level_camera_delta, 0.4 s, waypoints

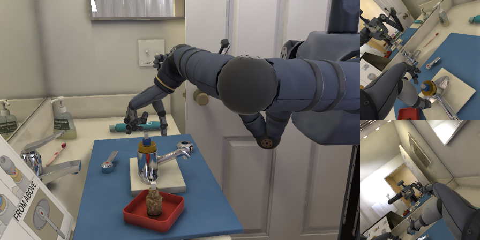R -32 163 1097, -60 5 -80, -77 -30 56, 96, tips 15 -12 123, 21 106 124, 4 106 125, -13 107 122, -28 104 102. L -94 301 842, 0 100 0, 99 0 -13, 64, tips 15 1 125, 21 -97 126, 7 -59 110, -10 -41 66, -21 -39 60. Base. Camera 453, 0 31 95, 100 1 0

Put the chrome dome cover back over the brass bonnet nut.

R500500500 L500500500500500500507t500511498i494491497m499515467r500500500l500500500
